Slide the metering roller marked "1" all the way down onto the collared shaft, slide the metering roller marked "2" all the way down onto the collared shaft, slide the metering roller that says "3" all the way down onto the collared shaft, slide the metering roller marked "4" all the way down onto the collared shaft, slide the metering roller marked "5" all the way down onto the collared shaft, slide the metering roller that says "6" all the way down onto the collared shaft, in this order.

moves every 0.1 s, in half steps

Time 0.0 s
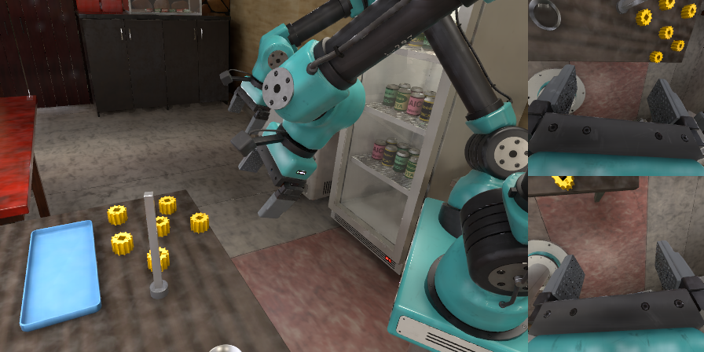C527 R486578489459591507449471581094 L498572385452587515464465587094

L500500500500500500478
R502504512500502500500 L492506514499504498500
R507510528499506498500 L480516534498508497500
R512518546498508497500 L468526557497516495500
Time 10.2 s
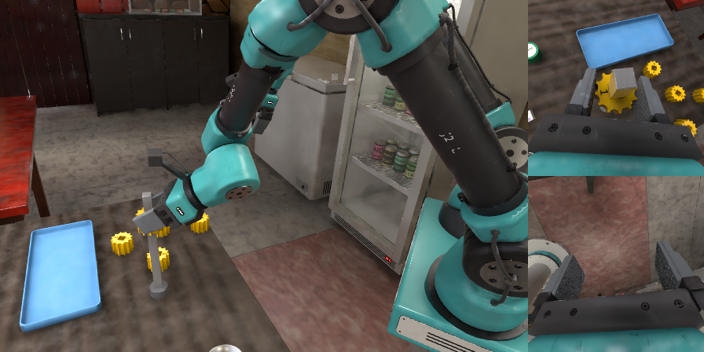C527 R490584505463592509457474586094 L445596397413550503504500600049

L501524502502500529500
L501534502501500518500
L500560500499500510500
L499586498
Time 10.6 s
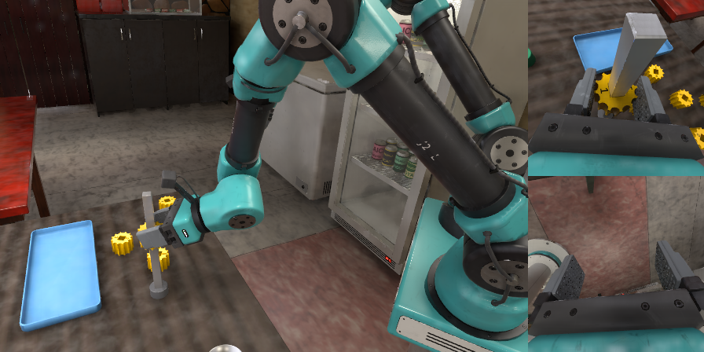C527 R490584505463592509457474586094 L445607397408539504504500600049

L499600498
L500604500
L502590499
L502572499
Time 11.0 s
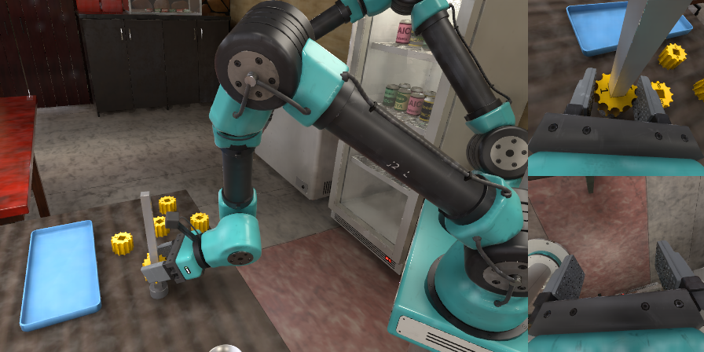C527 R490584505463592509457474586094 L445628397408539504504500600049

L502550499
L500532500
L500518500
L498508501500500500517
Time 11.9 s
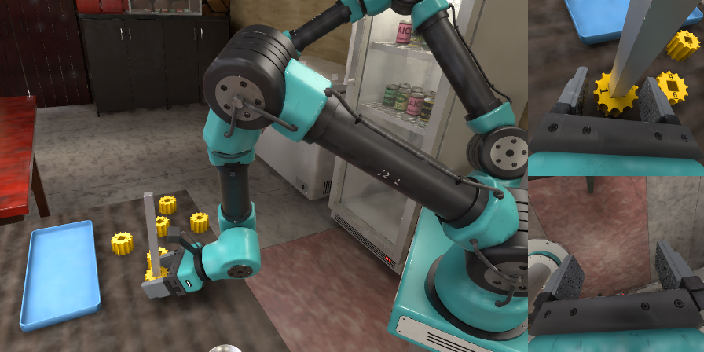C527 R490584505463592509457474586094 L445634397408539504504500600066

L520492498500500500506
L542482497
L548478500496500498500
L546480504493500495500
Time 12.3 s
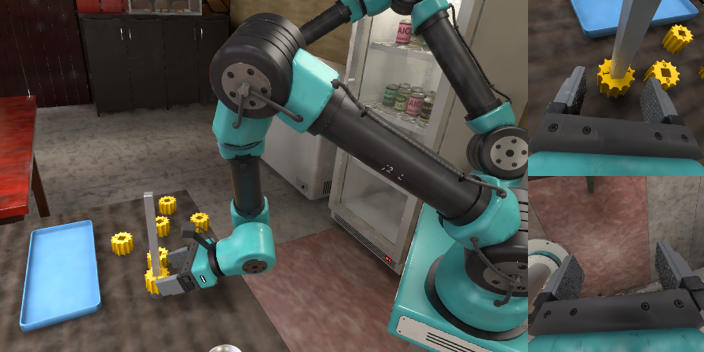C527 R490584505463592509456474586094 L453631397408540503504502600072

L546478516485502490500
L545474527479502484500
L545468539475502480500
L541462548472502479500
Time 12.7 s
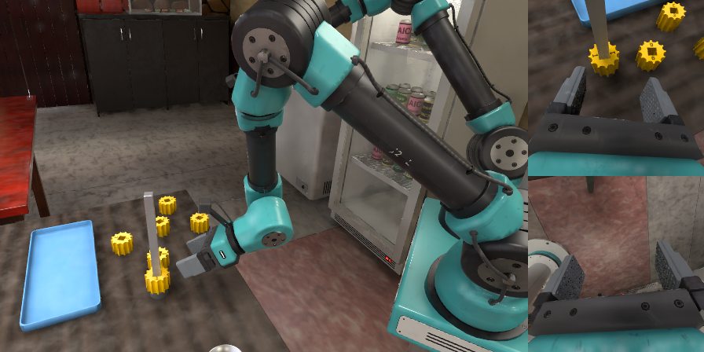C527 R490584505463592509456474586094 L464625403414551497507518598072

L532458560476500477500
L523460572481498474500
L512470583488498470500
L505482589495498466500
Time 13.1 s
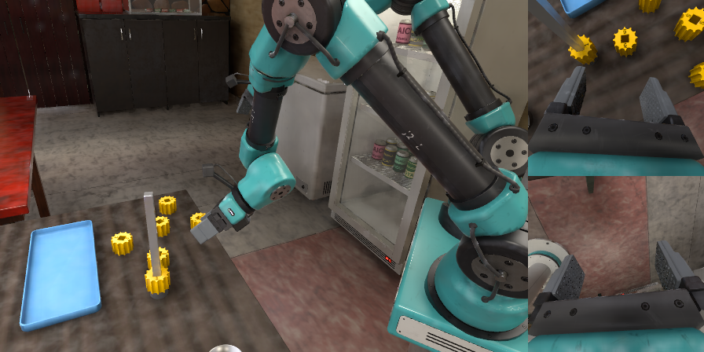C527 R490584505463592509456474586094 L468617419426566488511529595072

L497490592503500464500
L493498589511502466500
L489506587516504468500
L487510586517506470500
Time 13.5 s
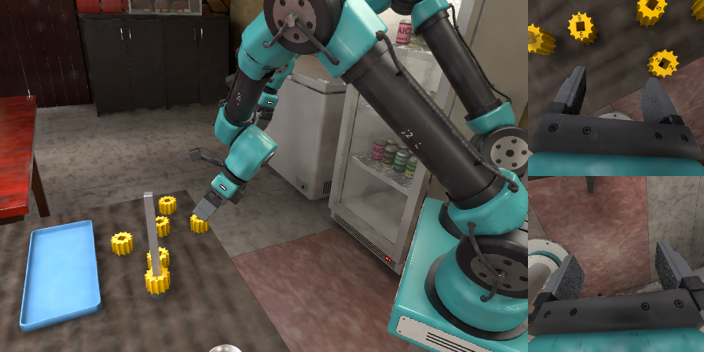C527 R490584505463592509457474586094 L467617439444583495518518597072

L483514588520508475500
L482520586522510478500
L482522565518508483500
L482520542514504488500
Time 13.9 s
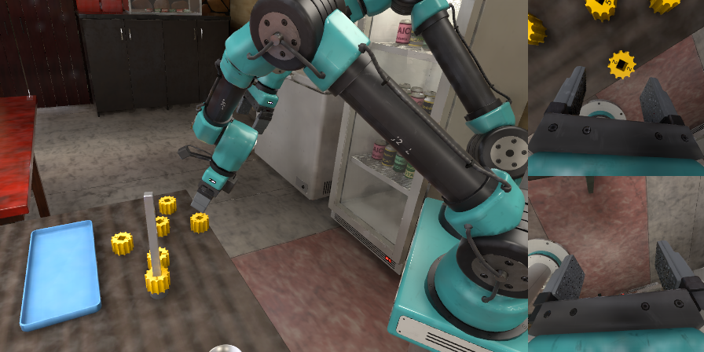C527 R490584505463592509457474586094 L464621455457590509525503597072

L490512519
L496506505
hold
hold
L495518503
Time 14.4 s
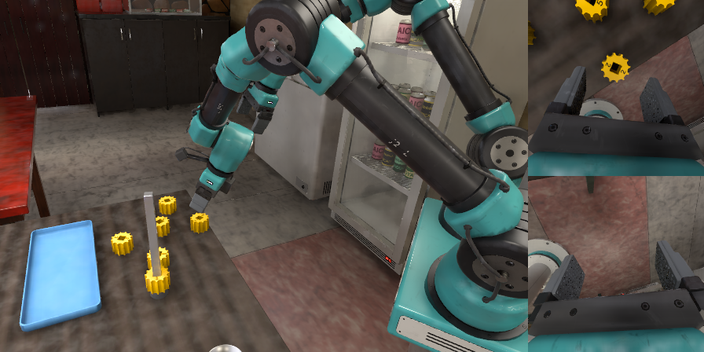C527 R490584505463592509456474586094 L463622456459590511525500597072

L491538505
L487552505500502500500
L487556505
L487552505
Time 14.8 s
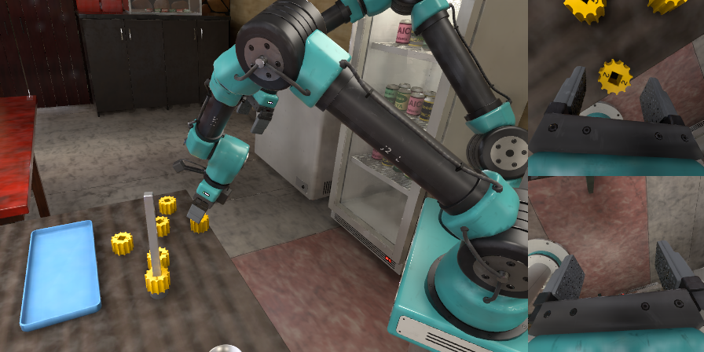C527 R490584505463592509456474586094 L460633457459590511526500597072

L490542503500500500490
L491530500
L494524501
L497512502
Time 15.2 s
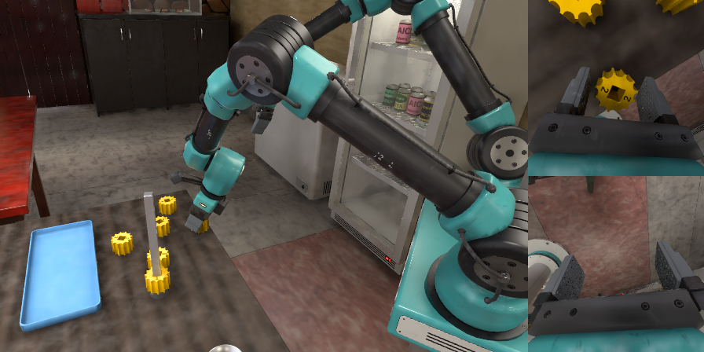C527 R490584505463592509456474586094 L458640458459591511526500597062

hold
hold
L500500500500500500478
hold
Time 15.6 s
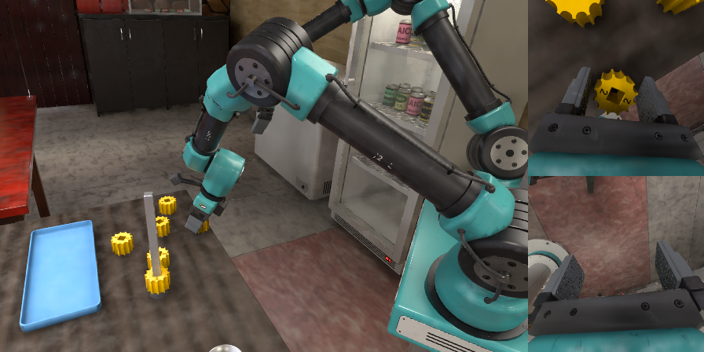C527 R490584505463592509457474586094 L458641458459590511526500597056

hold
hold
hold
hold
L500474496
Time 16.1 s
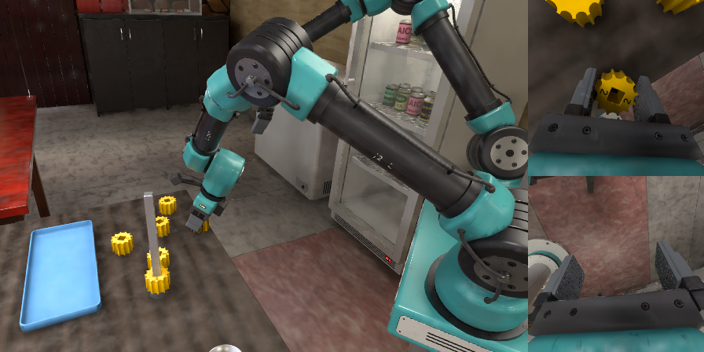C527 R490584505463592509457474586094 L458641458459590511526500597048

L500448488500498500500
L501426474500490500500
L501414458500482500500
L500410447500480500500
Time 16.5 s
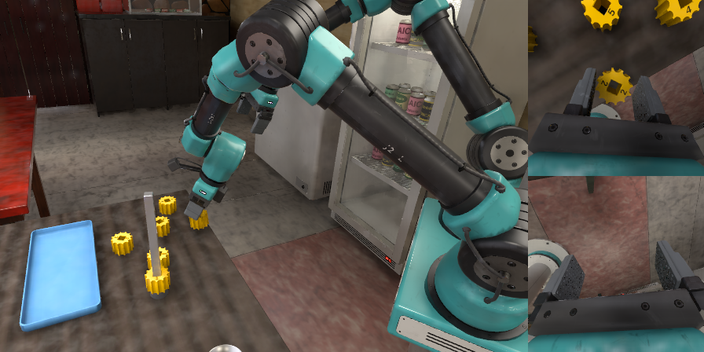C527 R490584505463592509456474586094 L458625452458590508519500598049

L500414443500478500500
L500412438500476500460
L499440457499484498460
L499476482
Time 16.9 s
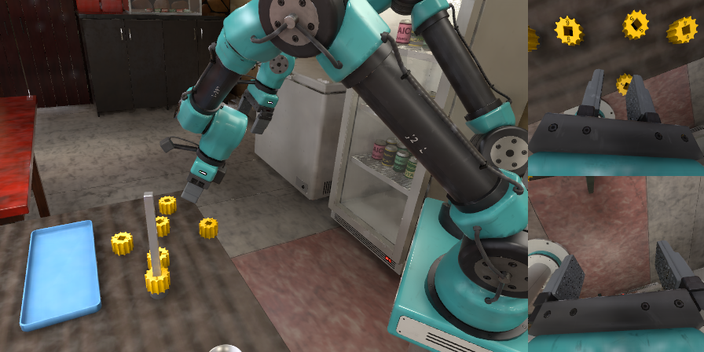C527 R490584505463592509456474586094 L458609441457590503505500600032

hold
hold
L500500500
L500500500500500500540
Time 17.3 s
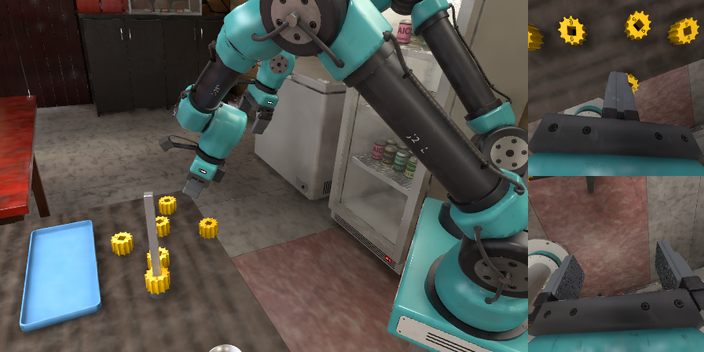C527 R490584505463592509456474586094 L458608440457590502504500600000

L515506510500502500540
L533518522499504498540
L547536535499504498540
L552552544500504500540
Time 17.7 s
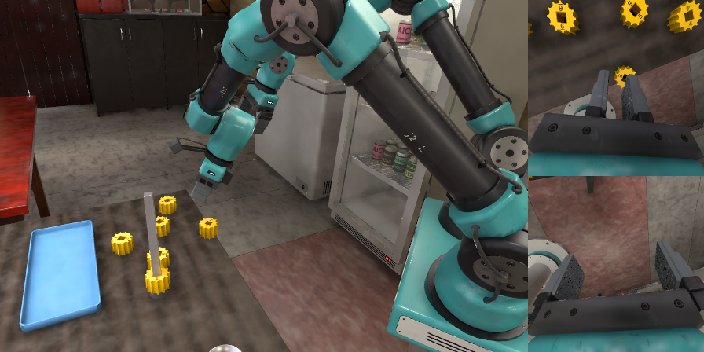C527 R490583505463592509456474586094 L465612445458591502506500600025

L541556539500502500540
L516548523500500500538
L502532512
hold
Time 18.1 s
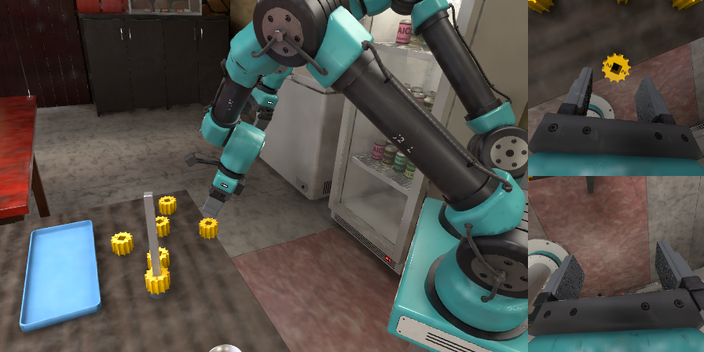C527 R490584505463592509456474586094 L470622451458591503507500600061

hold
hold
L497518502499498498500
L492538502
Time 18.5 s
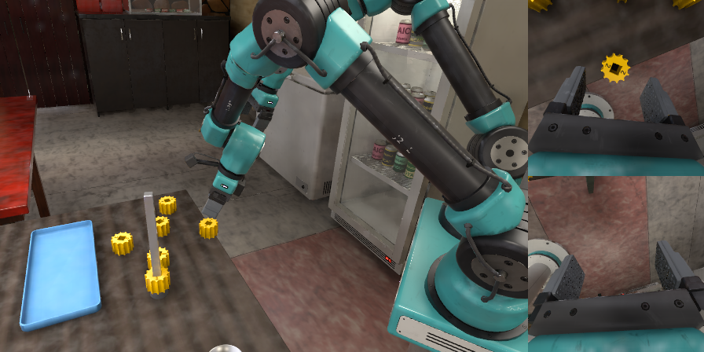C527 R490583505463592509456474586094 L470623451458591503507500600072

L488552502
L485556502
L487552501
L491540500503500501490
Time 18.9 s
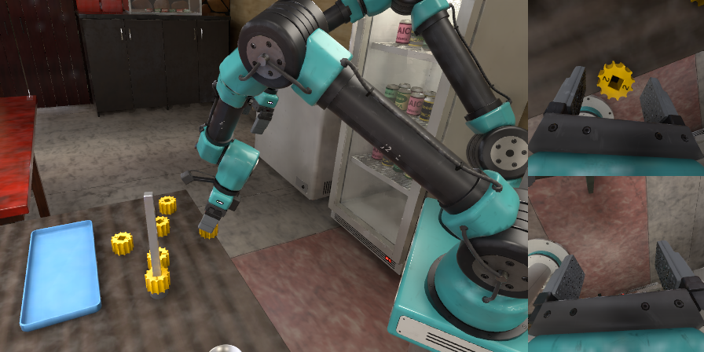C527 R490584505463592509457474586094 L467636451459591502506501600072

L494530501
L494522501500500500500
L496512500
hold
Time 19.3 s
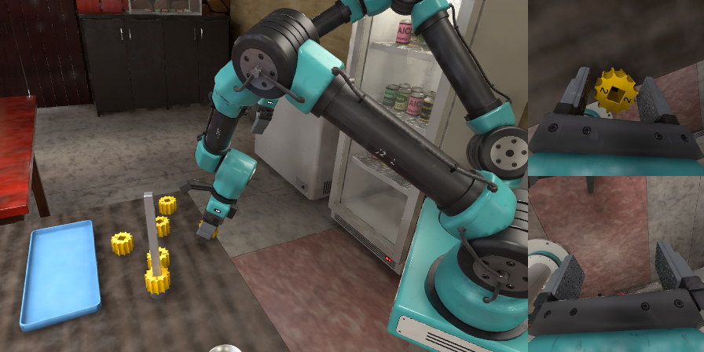C527 R490584505463592509457474586094 L465641452459591503506500600062

L500500500
L500500500500500500478
hold
hold
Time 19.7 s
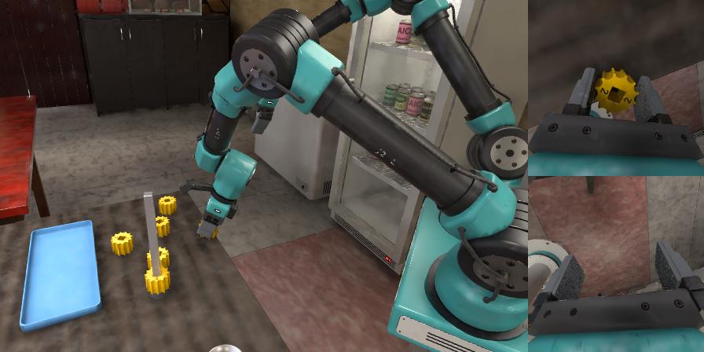C527 R490584505463592509457474586094 L465641452459591503506500600049

hold
hold
hold
hold
L500500500500500500490
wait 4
L501476497
L500450491
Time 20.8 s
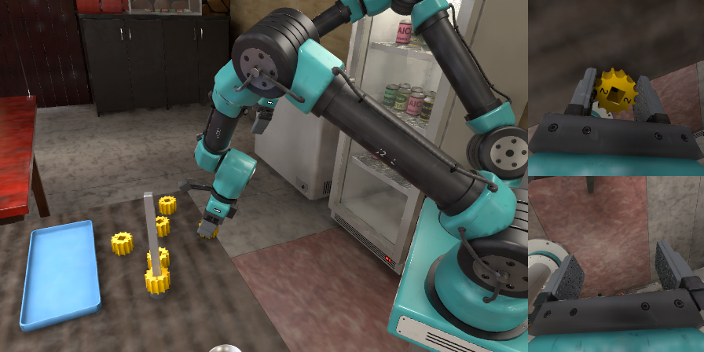C527 R490584505463592509456474586094 L465639451459591503506500600048

L498428476500494500500
L497418463500490500500
L496412452500486500500
L495414447499484498500
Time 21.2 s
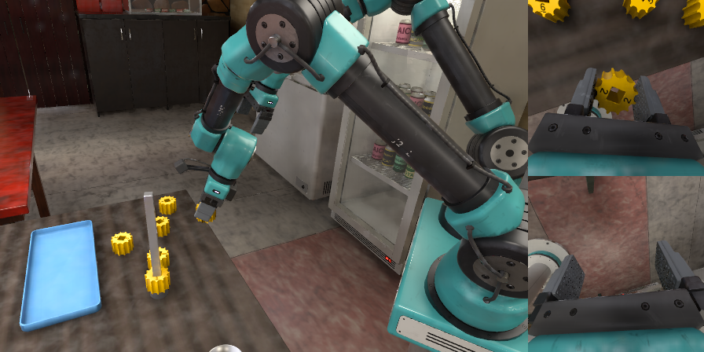C527 R490584505463592509456474586094 L465621444458591500499500600048

L493418447499484498500
L492416445500484500500
L492416445500484500500
L492418445500484500500
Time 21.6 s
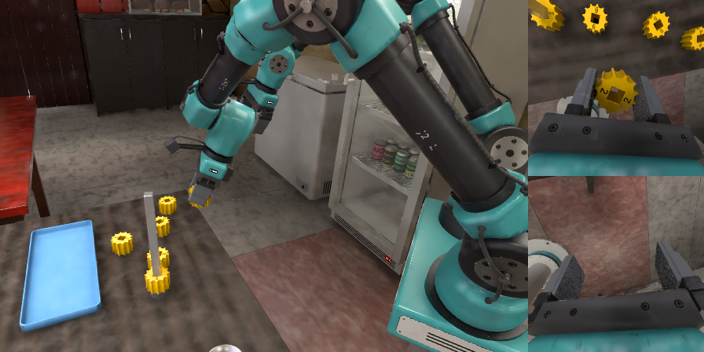C527 R490583505463592509456474586094 L463605433459591495488500599048

L491418443500482500500
L488418442500482500500
L486420439500480500500
L484426435499476498500
